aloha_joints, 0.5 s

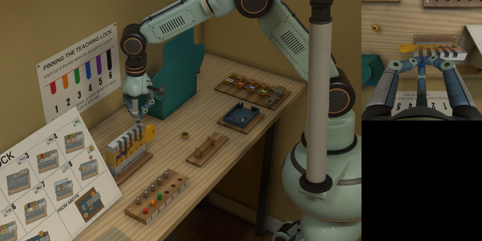R joints -34 29 84 -4 61 -26, 453 309 171, -1 1 -100, 48 88 0, 5, tips 0 -10 146, 10 6 146, -10 6 146. Torso joints 285. Base. Camera -445 1345 1101, 48 -67 -57, -81 -58 0
[-0.594, 0.509, 1.459, -0.068, 1.072, -0.447, 0.04, 0.000, -0.010, 0.146, 0.010, 0.006, 0.146, -0.010, 0.006, 0.146, 0.285, 0.000, 0.000, 0.000]

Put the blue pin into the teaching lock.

[-0.586, 0.521, 1.453, -0.076, 1.064, -0.442, 0.08, 0.000, 0.008, 0.135, -0.014, -0.008, 0.128, 0.014, -0.008, 0.129, 0.285, 0.000, 0.000, 0.000]
